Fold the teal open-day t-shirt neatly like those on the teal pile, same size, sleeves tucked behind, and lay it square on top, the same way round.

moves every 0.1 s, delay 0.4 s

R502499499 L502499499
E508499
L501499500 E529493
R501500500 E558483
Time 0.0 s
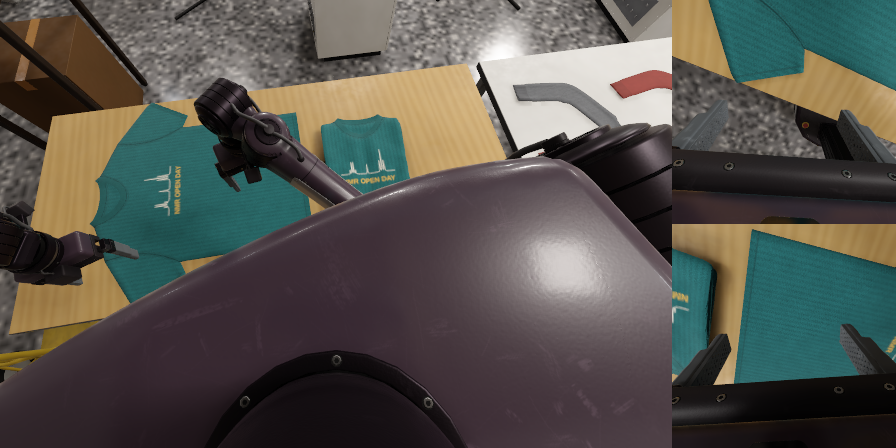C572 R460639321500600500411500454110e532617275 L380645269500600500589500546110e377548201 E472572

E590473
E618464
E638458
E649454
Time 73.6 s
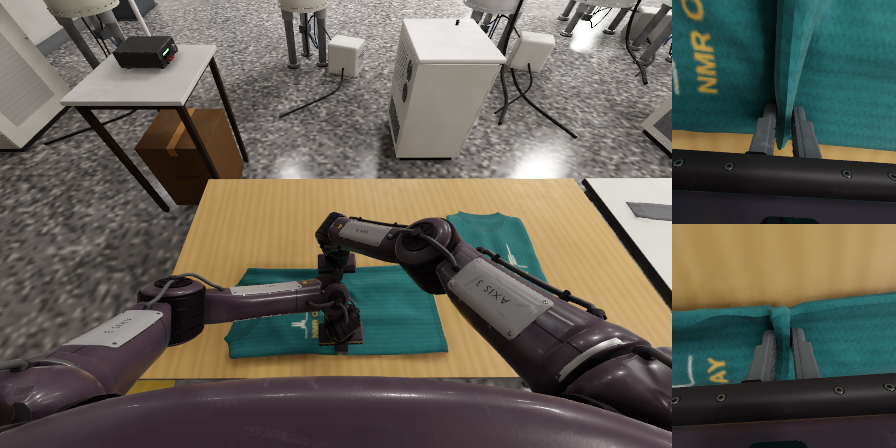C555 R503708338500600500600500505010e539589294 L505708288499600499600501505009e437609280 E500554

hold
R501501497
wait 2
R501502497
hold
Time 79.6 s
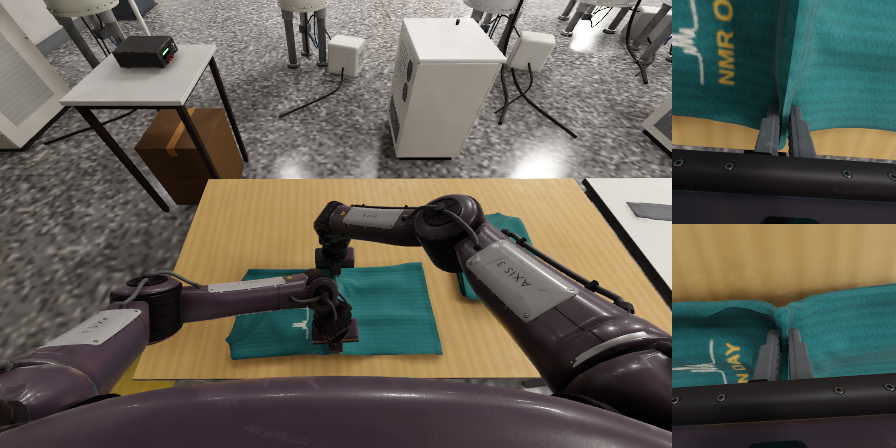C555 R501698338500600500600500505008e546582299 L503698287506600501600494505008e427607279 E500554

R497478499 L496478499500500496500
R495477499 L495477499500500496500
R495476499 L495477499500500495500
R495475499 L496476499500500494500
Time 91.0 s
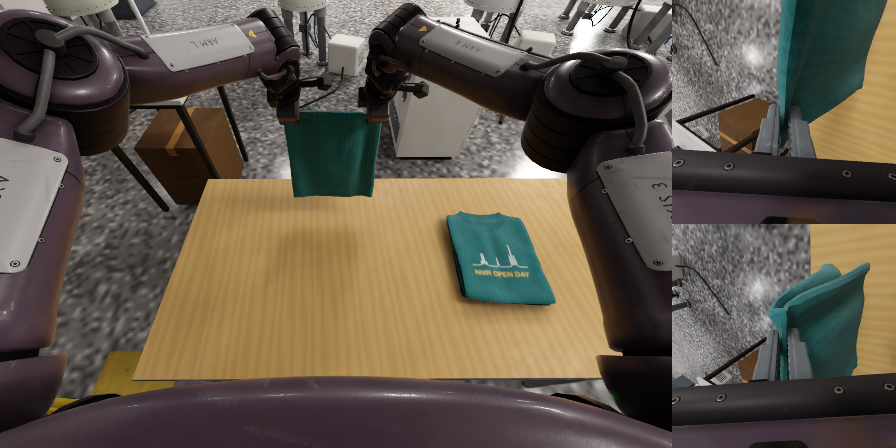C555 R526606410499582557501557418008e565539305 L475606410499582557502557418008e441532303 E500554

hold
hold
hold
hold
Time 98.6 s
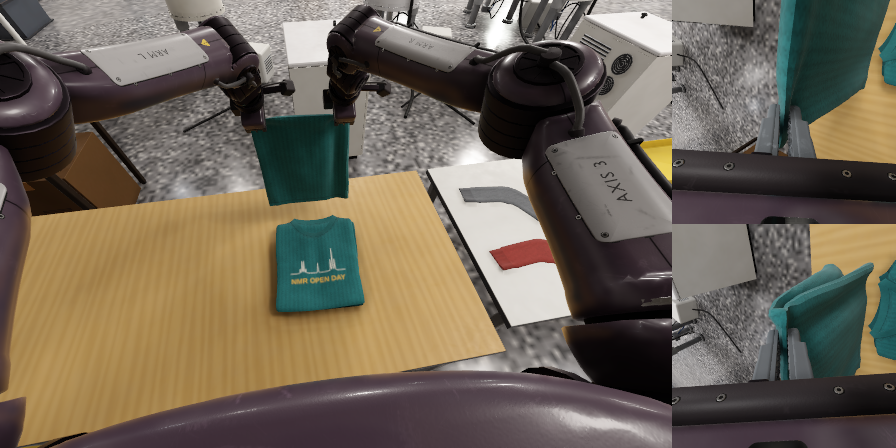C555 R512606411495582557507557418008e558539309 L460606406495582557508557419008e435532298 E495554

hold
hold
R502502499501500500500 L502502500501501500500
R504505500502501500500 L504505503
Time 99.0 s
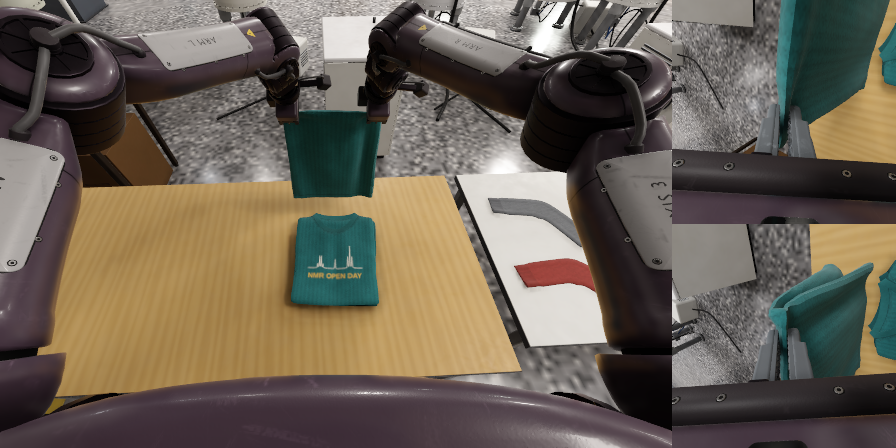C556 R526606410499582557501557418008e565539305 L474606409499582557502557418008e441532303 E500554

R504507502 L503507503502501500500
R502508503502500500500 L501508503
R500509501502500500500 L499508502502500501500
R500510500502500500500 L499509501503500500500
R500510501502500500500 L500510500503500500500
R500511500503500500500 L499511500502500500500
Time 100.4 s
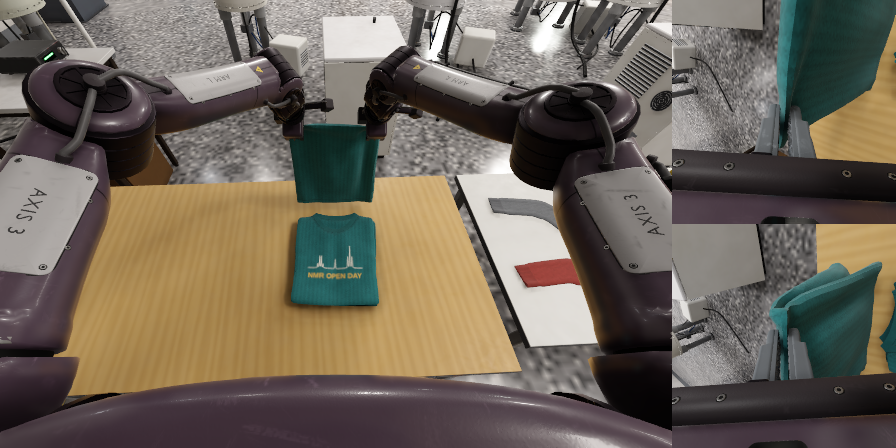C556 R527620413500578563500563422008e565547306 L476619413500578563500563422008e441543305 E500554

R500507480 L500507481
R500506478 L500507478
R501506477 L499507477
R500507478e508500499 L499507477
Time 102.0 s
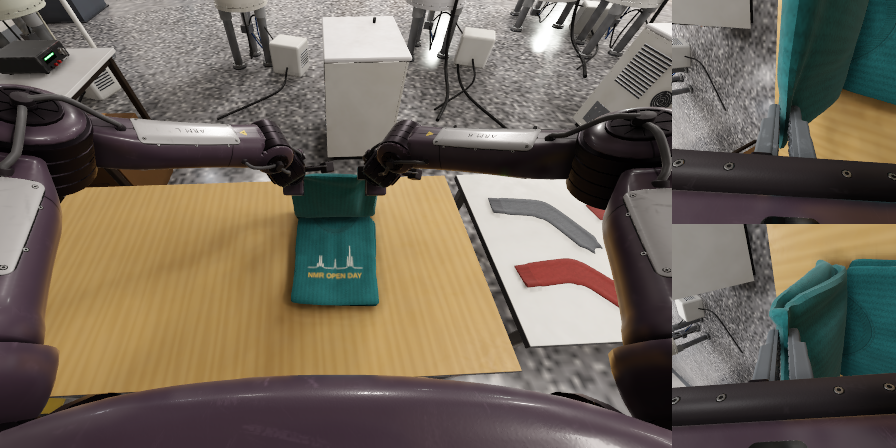C555 R527640384500577564501564423008e584552302 L476640384500577564500564423008e423546302 E500554

R500510484 L500509484
R500510485 L500509485
R500509486 L500510485
R500508486e499503500 L500509486
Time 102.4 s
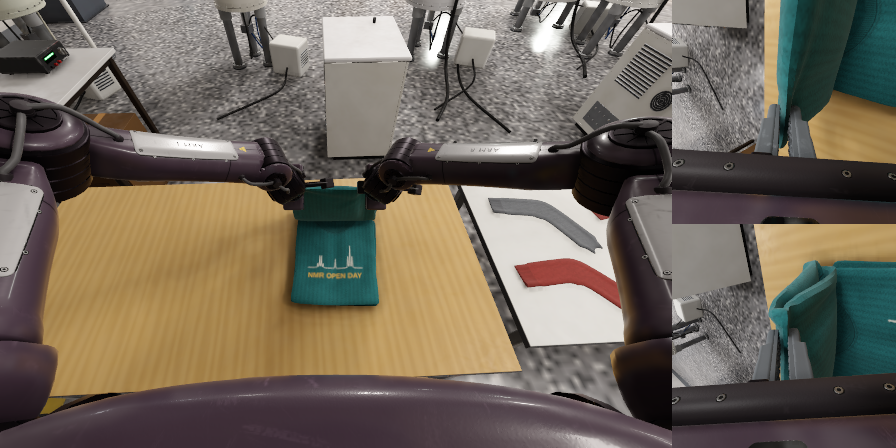C555 R527645377500577564501564423008e587554301 L476645377500577564500564423008e421548302 E500554

R500508487e498502500 L500508487e503503502
R500507488 L500507488
R500507489 L500507489
R500507490 L500507490e497510499
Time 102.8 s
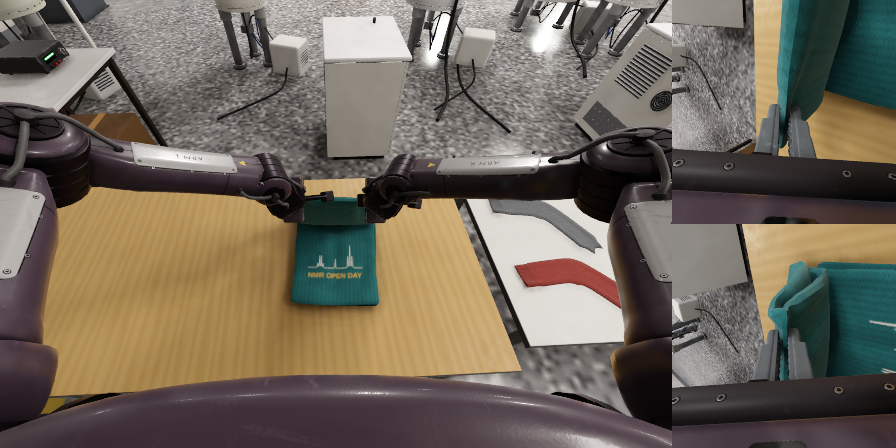C555 R527650371500577564501564423008e588556300 L476650371500577564501564423008e419550301 E500554

R500506491 L500506491e494513498
R500505491 L499505491e496510498
R499504492 L500504492e498506500
R499504493 L500503494
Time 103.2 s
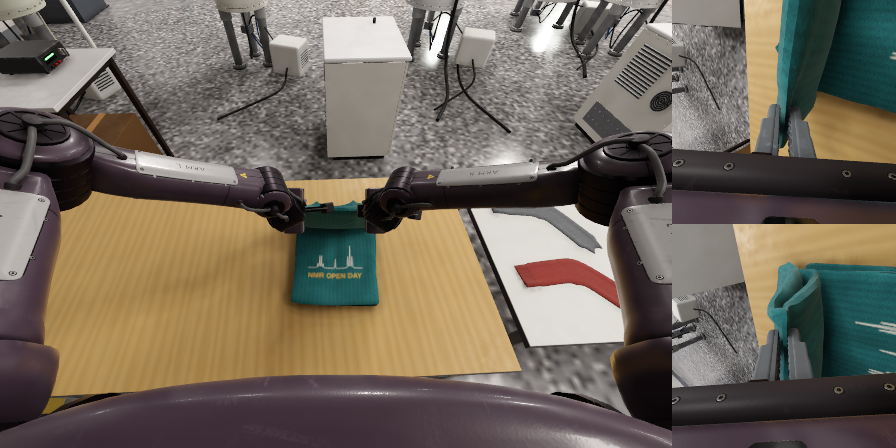C555 R527654366500577564501564423008e589557300 L476654366500577564500564423008e419552301 E500554

hold
L500500498
hold
hold
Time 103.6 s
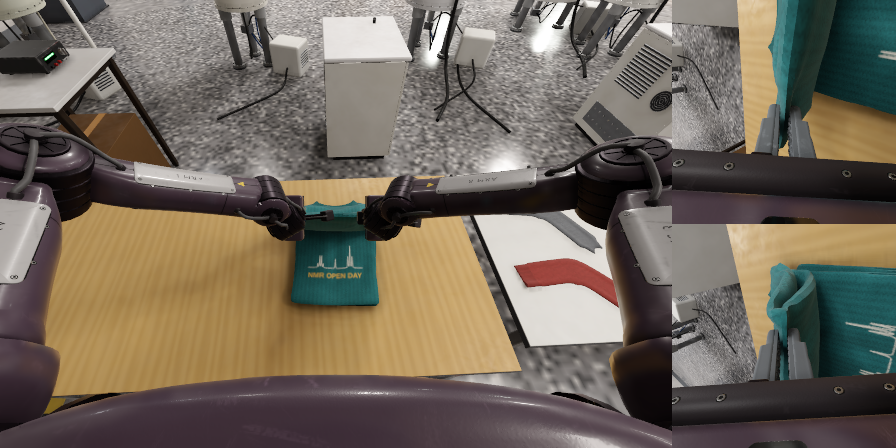C555 R527656363500577564501564423008e589559300 L476656363500577564500564423008e417555300 E500554

hold
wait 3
L500499500
hold
hold
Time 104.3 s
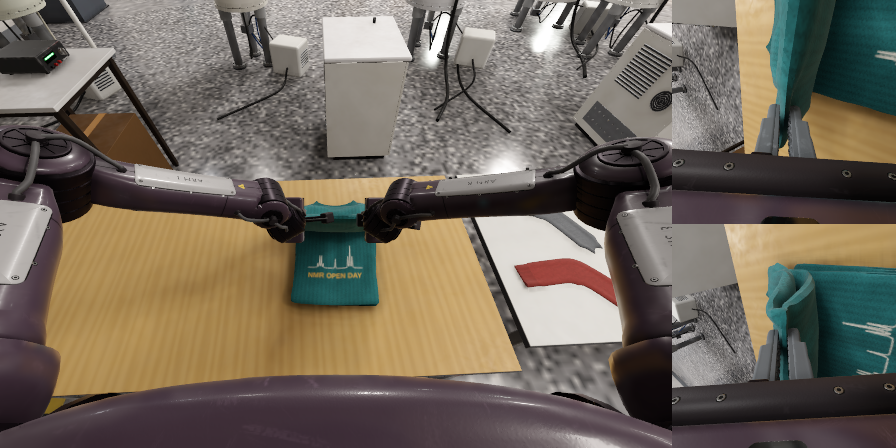C555 R527657362500577564501564423008e589559300 L476657362500577564500564423008e417556300 E500554

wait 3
R500501496 L500501495
R500504493 L500504492
R500506491 L500506491
R500507490 L500507490501500500500
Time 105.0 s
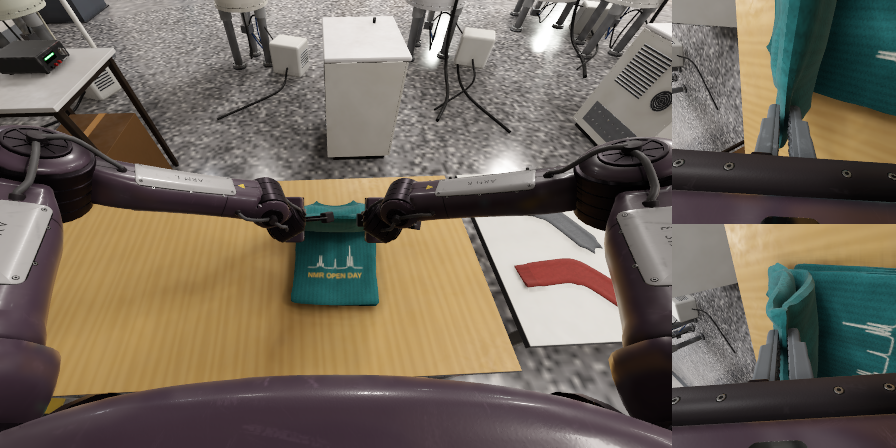C555 R527657362500577564501564423008e589559300 L476657363500577564500564423008e417556300 E500554

R500509488 L500508488
R500510486501500500500 L500509487
R500511485 L500511485
R500512484e497505500 L500512484e499511499
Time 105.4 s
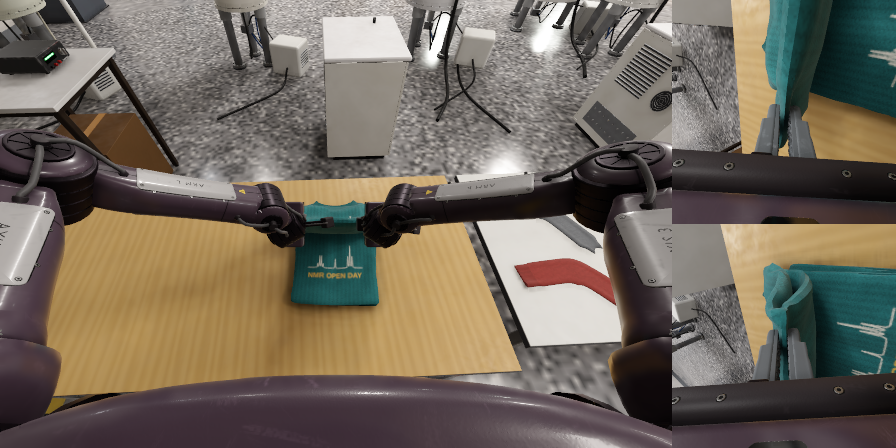C555 R527659360500577564500564423008e589560300 L476659360500577564500564423008e417557300 E500554

R500513483e496505501 L500512484501501500500e496515495
R500513482501500500500 L500513482
R500514481 L500514481501500500500
R500514481501500500500 L500515481
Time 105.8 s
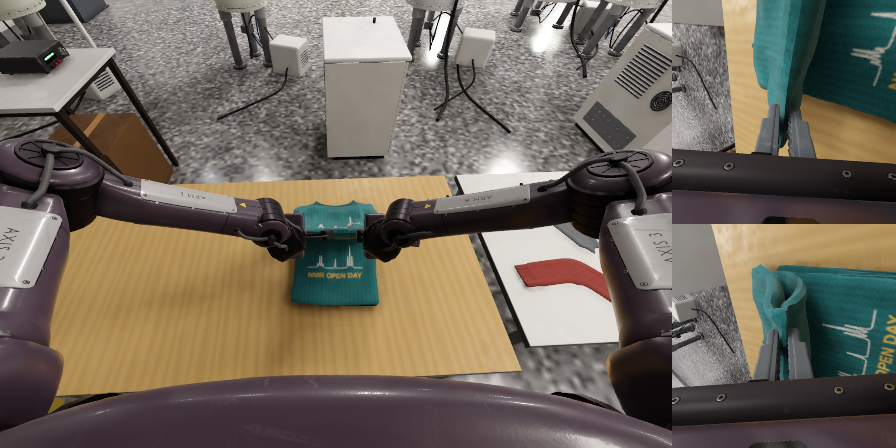C555 R527664354500576565500565424008e589563299 L476664354500576565500565424008e417560300 E500554

R500515481501500500500 L501515480501500500500e501514497
R500515480501500501500e498512498 L500515480502500500500e498515495
R500515479502500501500e500514496 L500515479
R500515479502500500500e498513497 L500515479502500500500
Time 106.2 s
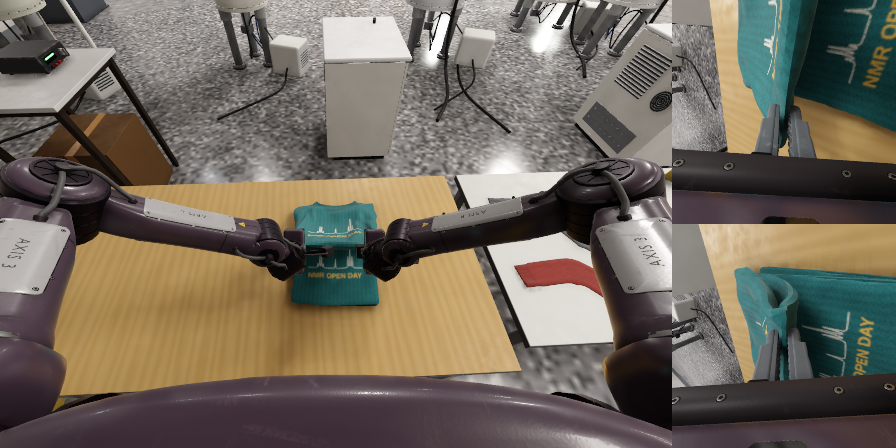C555 R527671347500576565501565424008e589566299 L476671347500576565500565424008e415565298 E500554

R501515480 L500515480
R500515481502500500500 L500515481502500500500
R500514481 L500514482
R500513481502500500500 L500513482502501500500
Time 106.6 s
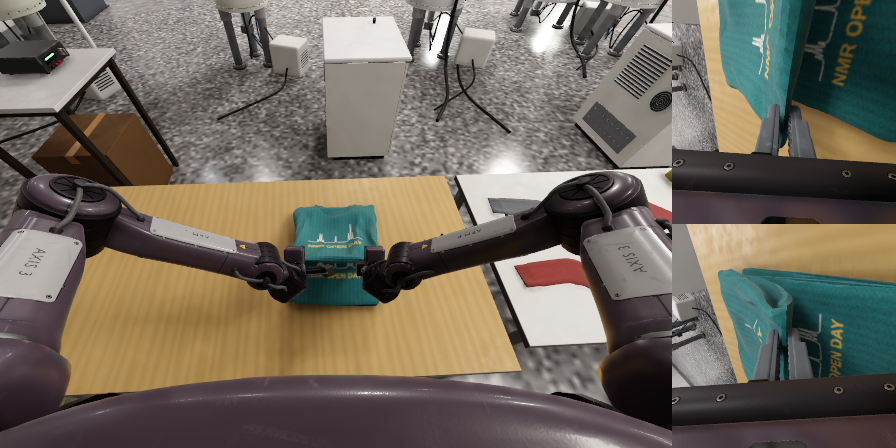C555 R527678338499574567500567426008e588571298 L476678339500574567500567426008e415571297 E500554

R500512482 L500512482
R500511483501500500500 L500511483501500500500
R500510484501500500500 L500510484501500500500
R500509486 L500509485501500500500
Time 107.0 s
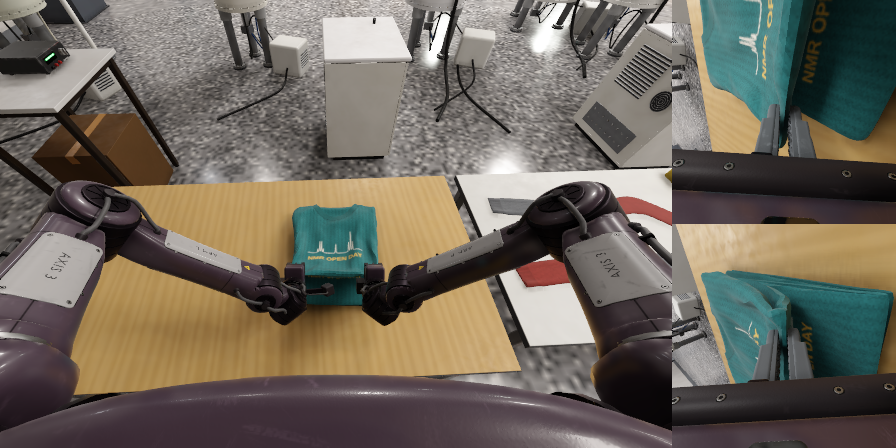C555 R527685331500573569500569427008e585575298 L476685331500573569500569427008e419575297 E500554

R500508487501500500500 L500507487501500500500
R500507488 L500506488
R500505489 L500506489
R500503492501500500500 L500504492501500500500
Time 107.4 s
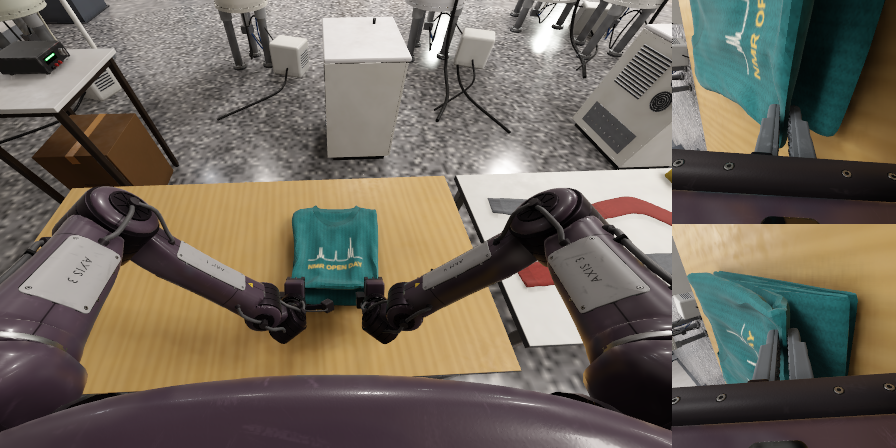C555 R527690324500572570500570428008e581579298 L476690324500572570500570428008e423578298 E500554

R500502495 L500502495
hold
hold
L500499499
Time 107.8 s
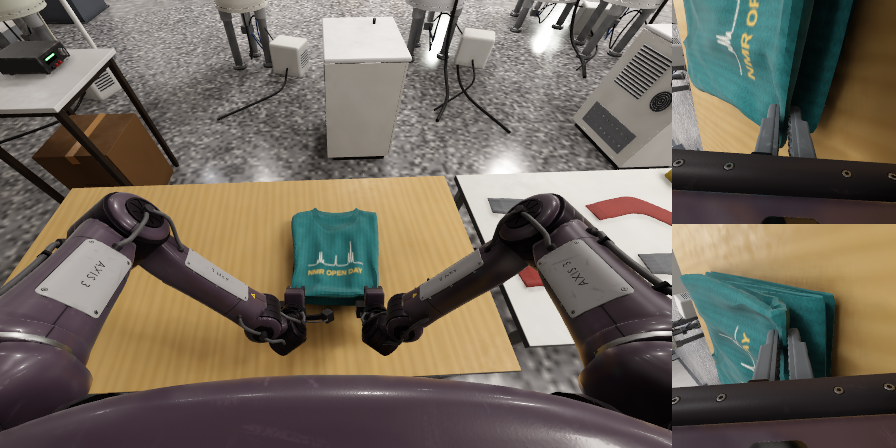C555 R527693319500571571500571429008e578581298 L476693319500571570500570429008e426581298 E500554

hold
R500500498
R500503497 L500502498
R500505497 L500506497
R500505497 L500506496
R501504497500500500518 L500504497500500500518e498506497
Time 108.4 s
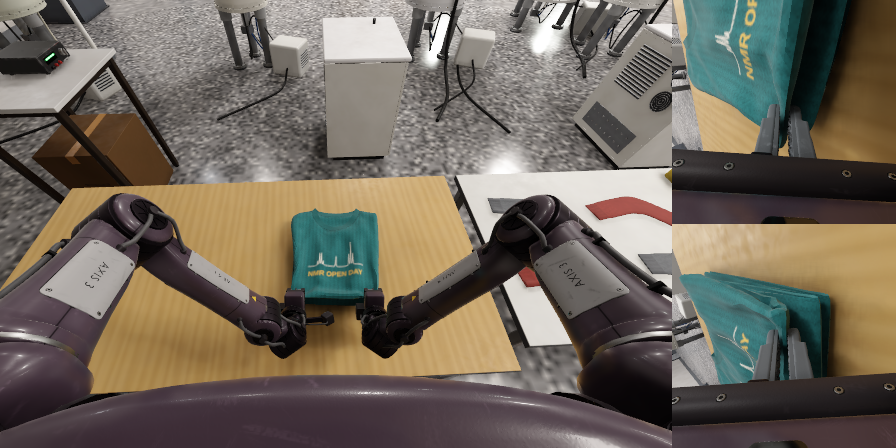C555 R527693319500571571500571429008e577582298 L476693319500571571500571429008e427581298 E500554

R501502497 L500502497
R500501498
hold
hold
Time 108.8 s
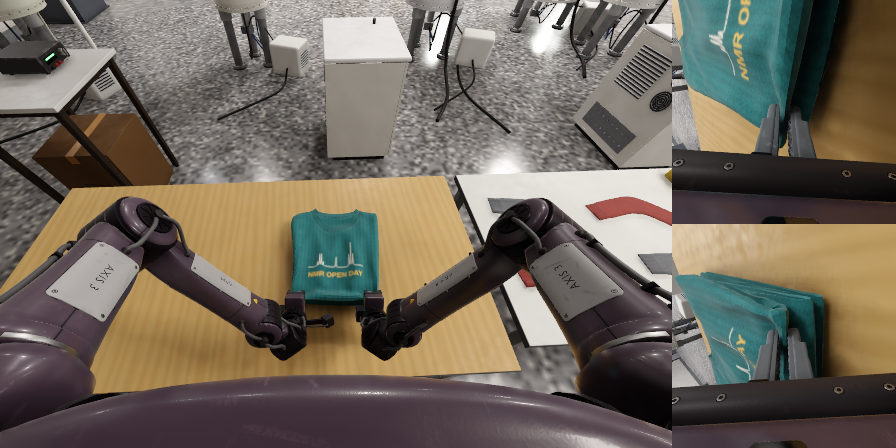C555 R527696318500570571500571430008e576583298 L476695318500571571500571429008e428583297 E500554

hold
hold
hold
R500499499
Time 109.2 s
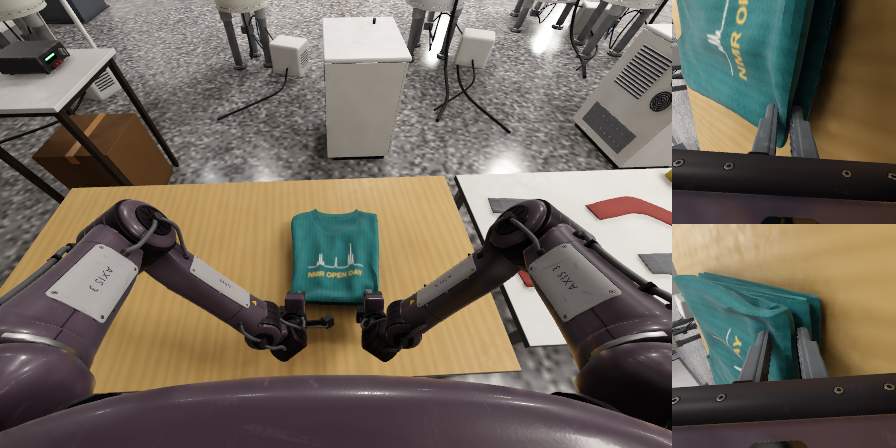C555 R527696318500571571500571429026e576584298 L476696318500571571500571429019e427583297 E500554

R500497495 L500497496
R501495491500500500503 L500495492500500500503e494501498
R501493488 L500494488e491503496
R500492487500500500506e505499499 L499492486500500500506e490503495
R499490485499500500500e508499498 L500490484499500500500e491500497
R500488484498500500512e510497498 L500488484498500500512e491497498
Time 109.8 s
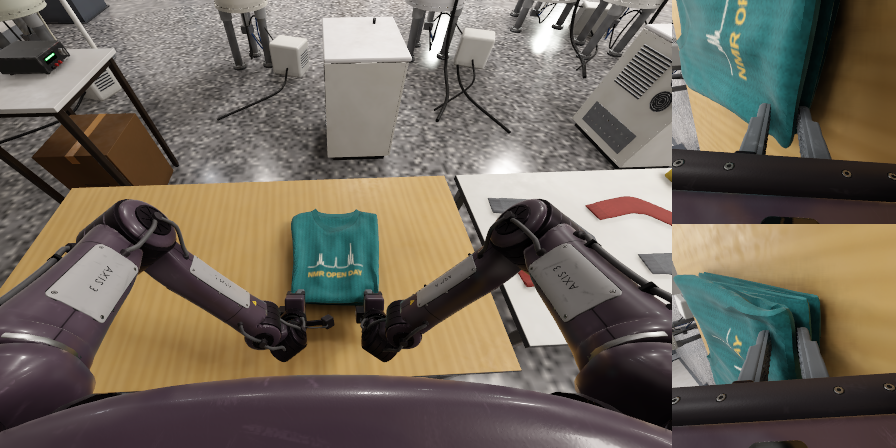C555 R527696317500571571500571429026e576584298 L476695317500571571500571429026e427583297 E500554

R500485483496500500500 L500485484497500500500e485495497
R501481483494500500513 L500481483494500500508e476494493
R500476484492500500500 L500476484491500500500e462495484
R499473487490500500508 L501472487490500500508e453501471
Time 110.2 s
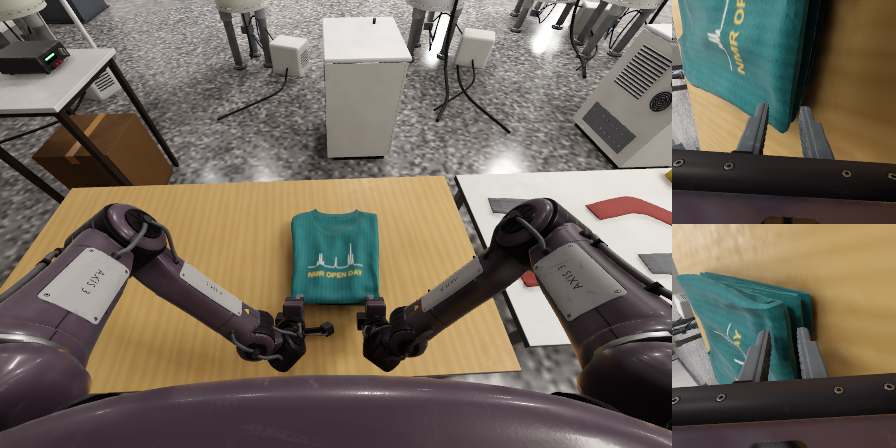C555 R527692311500571570500570429026e578583298 L476692311500571570500570429032e424584296 E500554

R499474491490500500500 L501473491490500500500e454509462
R500476496491500500500e536514465 L500476496491500499500e464514461
R501481499493500500500 L499481499494500500500
R502489501 L498490501
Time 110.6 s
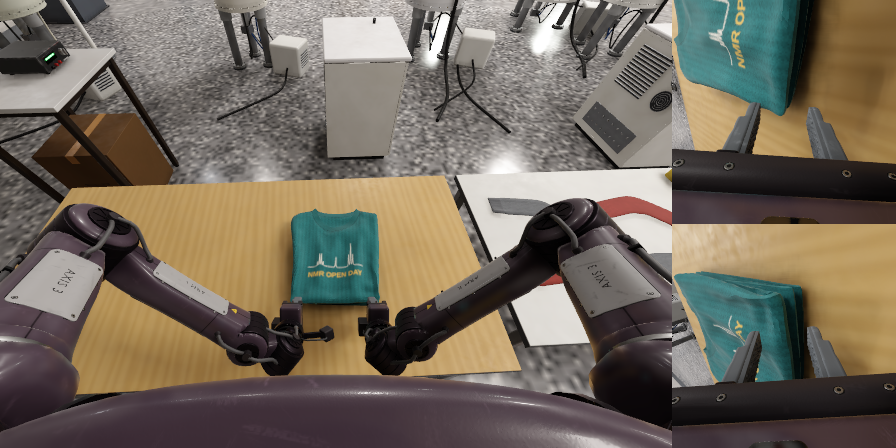C555 R527684304500577563500563423046e589581294 L476684304500578563500563422046e413581292 E500554

L499497501499500500500
hold
hold
hold
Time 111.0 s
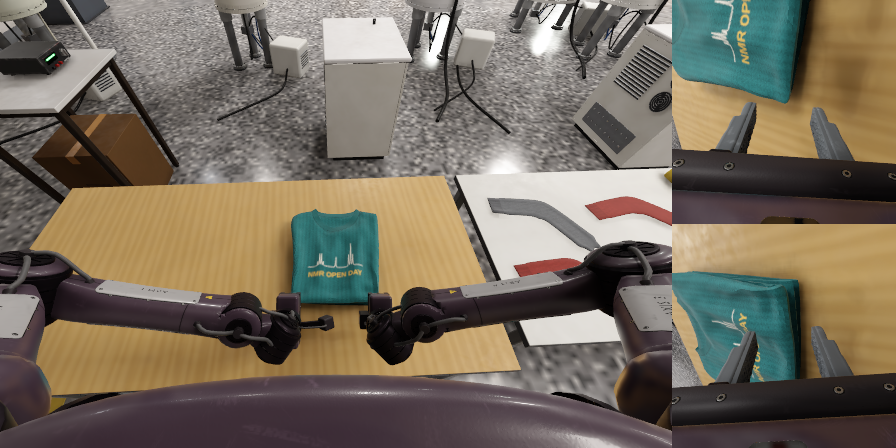C555 R527674303500585552500552415054e605587281 L477673303500585552500552415054e397586277 E500554

hold
R502499503500500500492 L498499503501500500492
R505498509500500500484 L495498509501500500484
R507497513501500500500 L493498513
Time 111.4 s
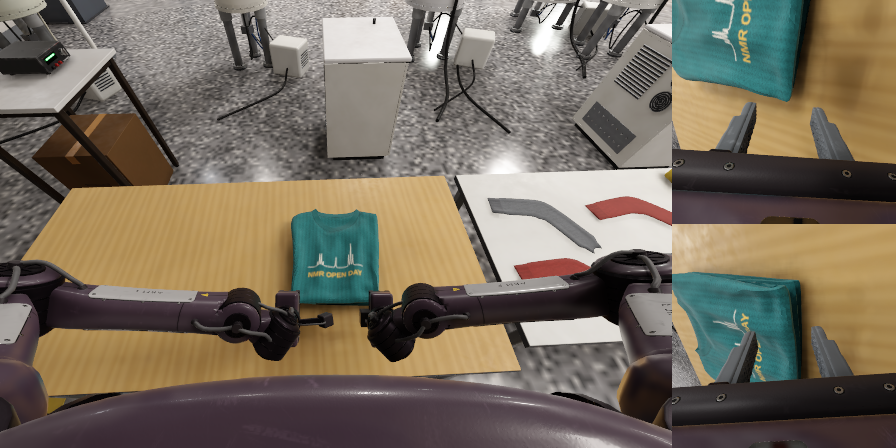C555 R527673303500586551500551414054e606587279 L476673303500586551500551414054e396587275 E500554

R507497516501500500476 L491497515500500500476
R508497518 L490496518
R510496520501500500481e505490502 L490496520501500500492
R510495522e504488504 L489497522
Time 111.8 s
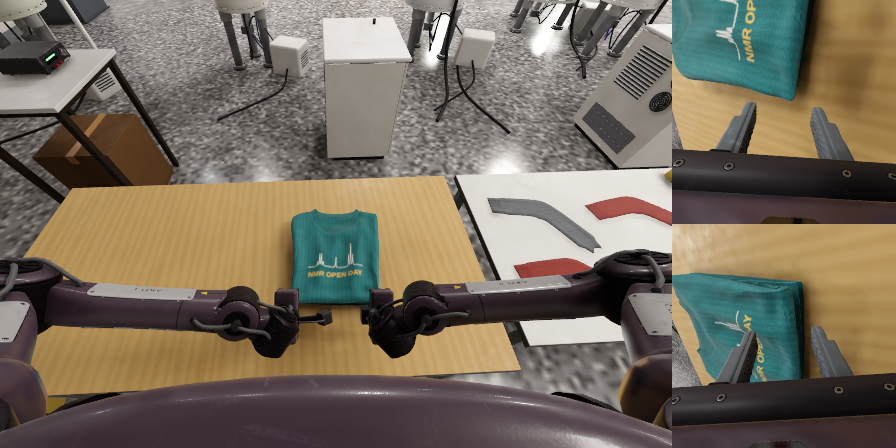C555 R528673305500586551500551414054e606586279 L475672305500585552500552415054e396586275 E500554

R510496525500500500492 L489496525501500500492
R510496528500500500500 L488496527
R511497529 L488497528
R510497530 L488498531e501494506
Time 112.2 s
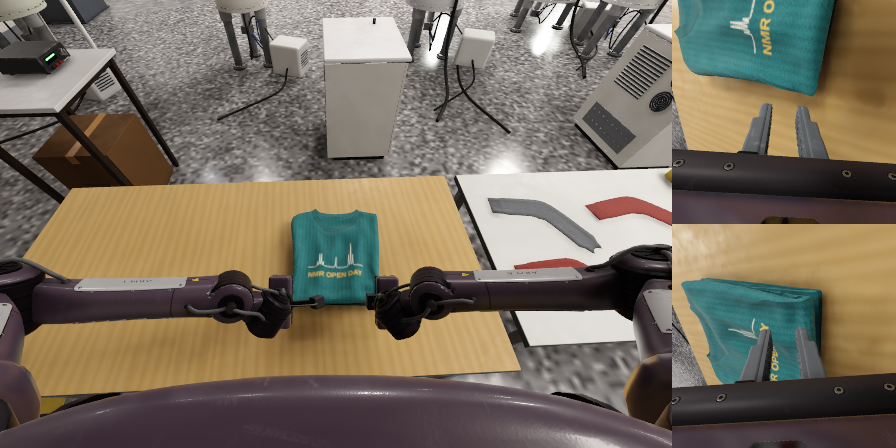C555 R532671313500585553500553415022e609582279 L471671313500585552500552415022e393584274 E500554

R510499531 L489498532e503494508
R510499534 L490498534e504496508
R509499535 L489499535e505497508
R509499535 L489500535e507498509
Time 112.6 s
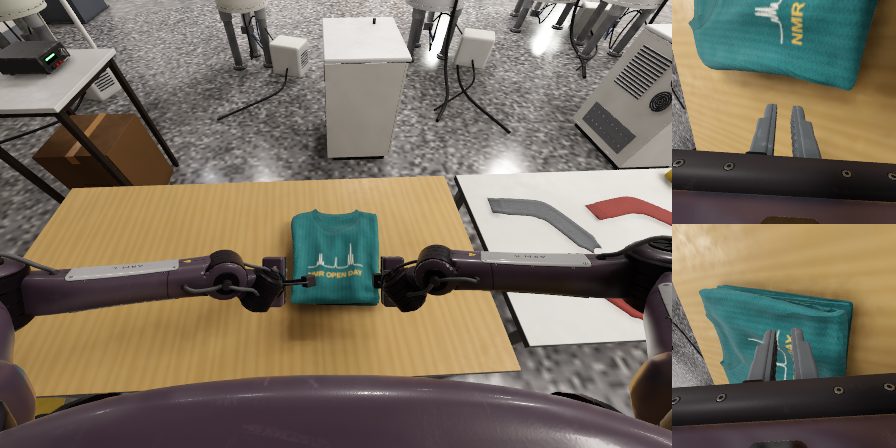C555 R536670325500585553500553415014e610579280 L466670325500585553500553415014e392581274 E500554

R509499536501500500500 L489499536e509498511
R508499536 L491499535
R507500535e488498512 L492500535
R506499535e486497513 L493499535
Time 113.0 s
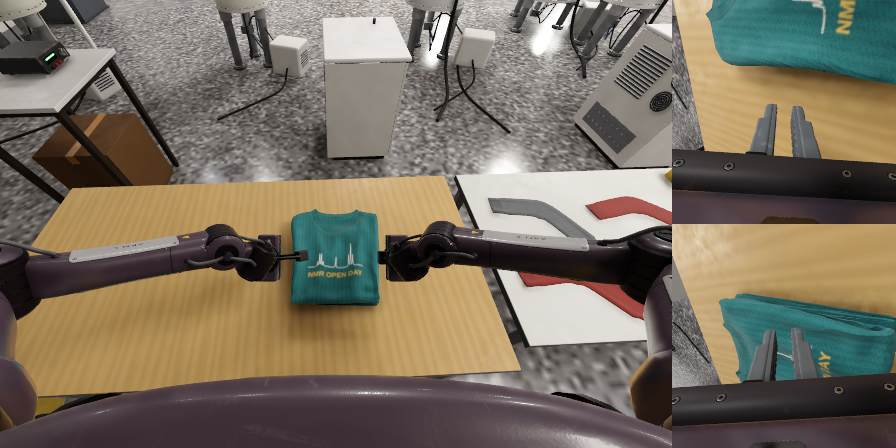C555 R540670340500585553500553415014e609577282 L461670340500585553500553415014e393579277 E500554

R505499534 L494499534
R504500532 L496500533
R503501530 L497501530
R503501529 L497500529
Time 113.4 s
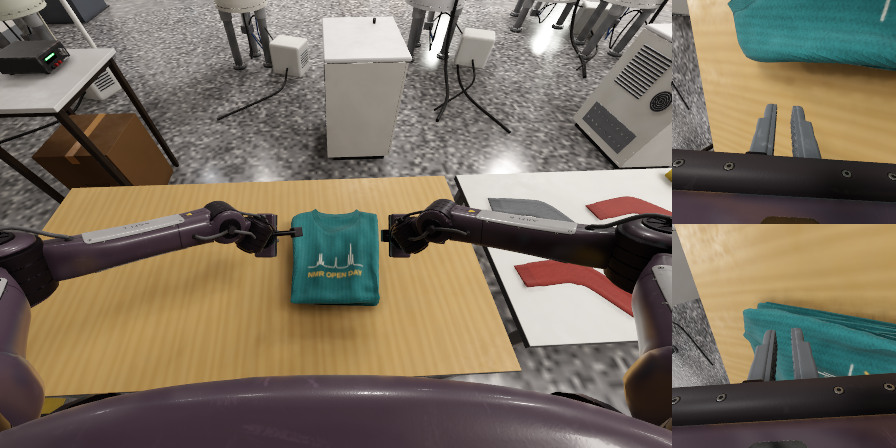C555 R544670357500585553500553415014e605576286 L457670357500585553500553415014e397579281 E500554

R503501527 L497501527
R502501525 L498502525
R501501523 L499502523
R501501520 L500501520
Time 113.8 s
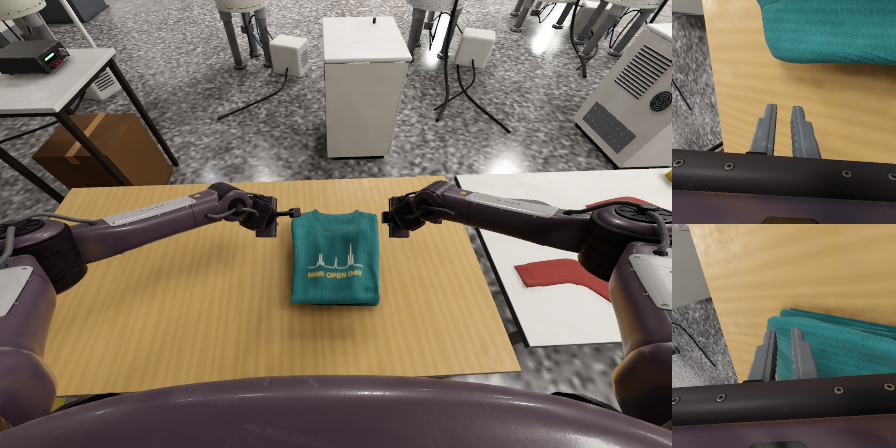C555 R546671372500585553500553415014e599576290 L455671372500585553500553415014e403579286 E500554

R501501517 L500500517
R501501514 L499500514
R500501511 L500500511
R500500505 L500500506
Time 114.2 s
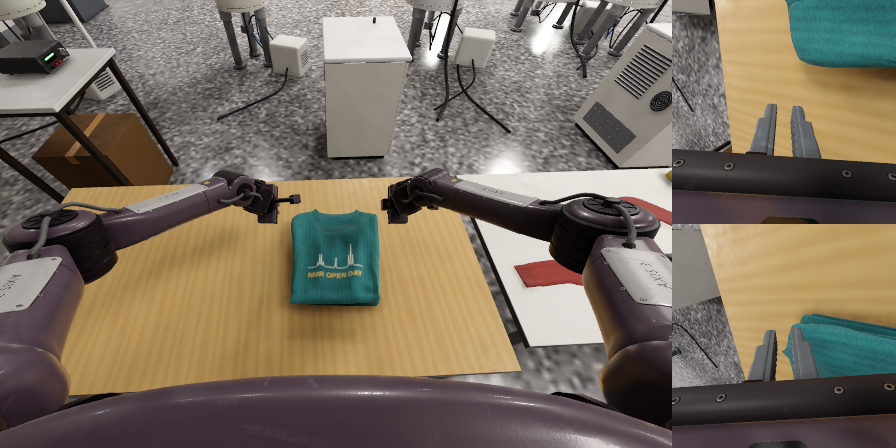C555 R546672384500585553500553415014e591578294 L454672384500585553500553415014e411580291 E500554

hold
hold
hold
hold
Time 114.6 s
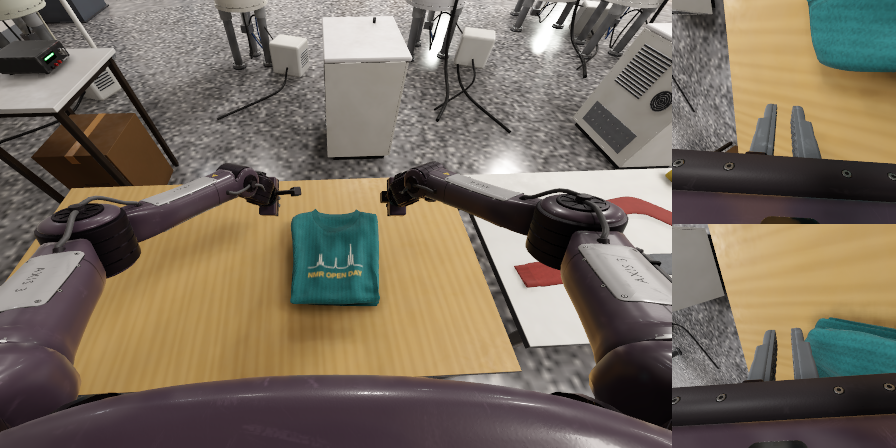C555 R547673391500585553500553415014e584579296 L453673391500585553500553415014e418581294 E500554

L500499498
R500501499 L500501498
R500506499e494506503 L500506498e505506503
R500514498e495514503 L500514498e505514503
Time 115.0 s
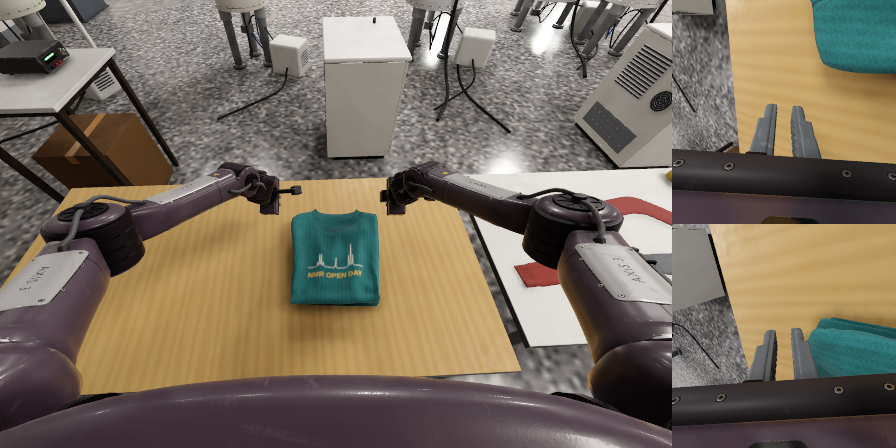C555 R547673391500585553500553415014e584579297 L453673391500585553500553415014e418581294 E500554

R500520498e494521502 L500520499e506521502
R501525499e492525501 L500525499e509524502
R500524499e492525501 L501524498e508524502
R500519498e495522501 L500519498e505522501
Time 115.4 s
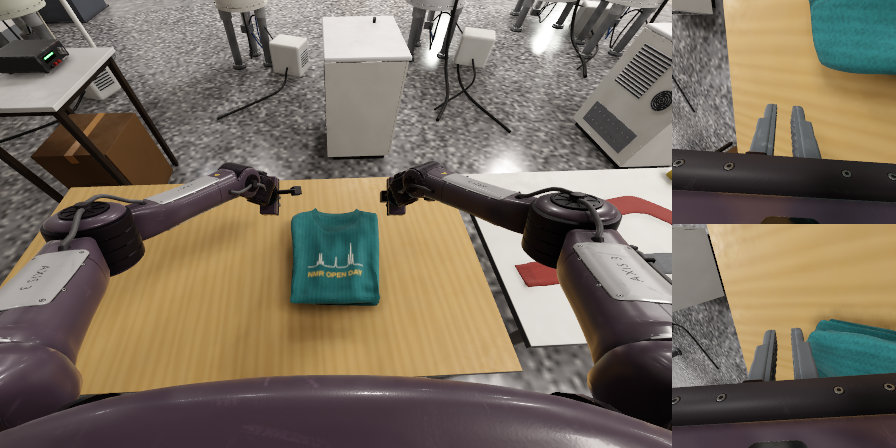C555 R547673391500585553500553415014e583577297 L453673391500585553500553415014e419580294 E500554

R500517498e495521501 L499517498e505521501
R501517498e495520501 L499517498e505520502
R500518498e495521502 L500518499e506520502
R500518499e495521502 L500518499e505521502
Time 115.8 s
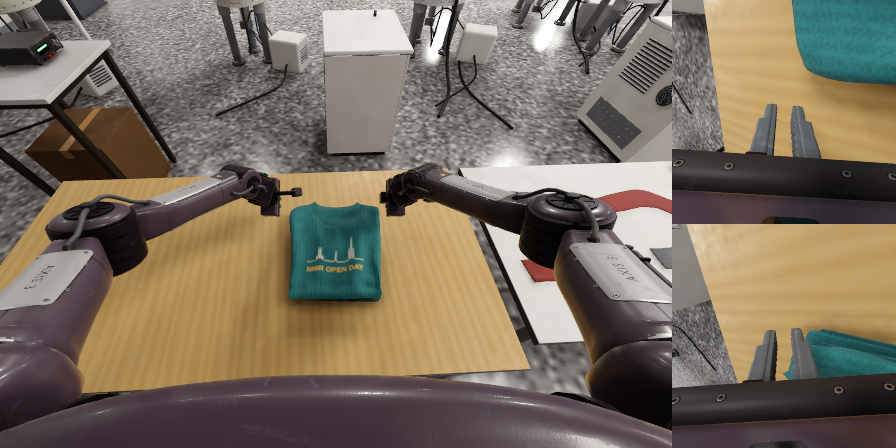C555 R547675391500585553500553415014e583578297 L454675391500585553500553415014e420580294 E500554

R500516499e497520501 L500516499e503520502
R500509499e498515501 L500509499e502515502
Le503506501
hold
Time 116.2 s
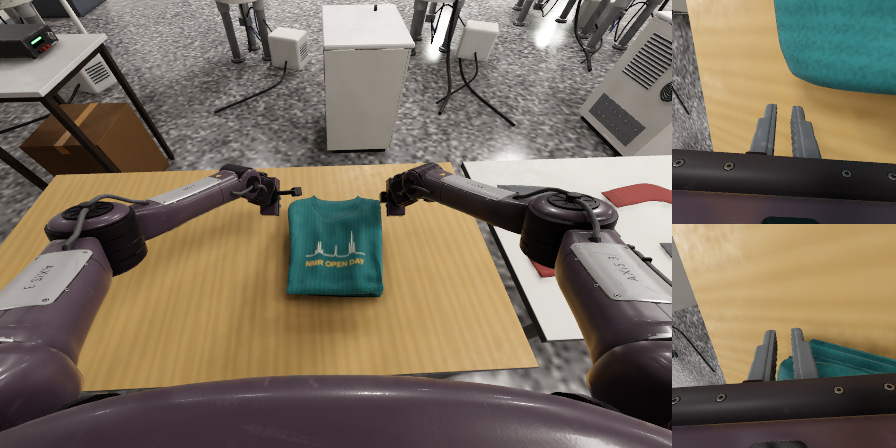C555 R547674391500585553500553415014e583578297 L454674391500585553500553415014e419580295 E500554

hold
L500500498
hold
R500500498 L501499498
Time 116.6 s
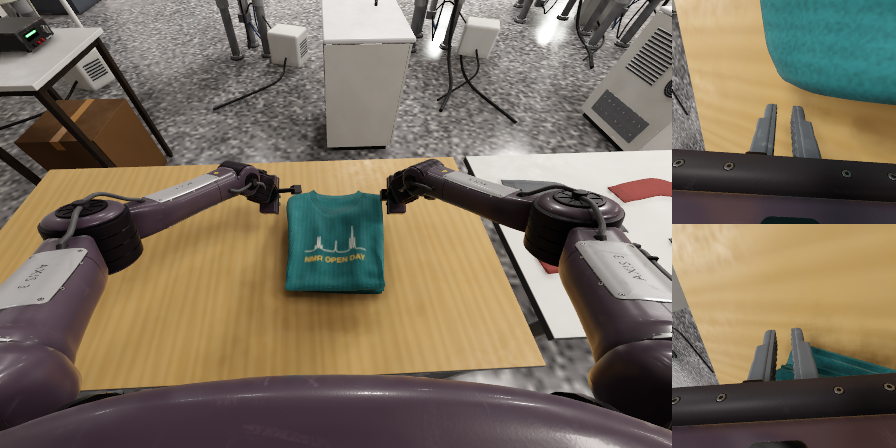C556 R547672391500585553500553415014e584578297 L453672391500585553500553415014e418580294 E500554

R499499497 L503499496
R498499496 L504499496501499500500
R497499496 L505499496
R496499497 L505499497
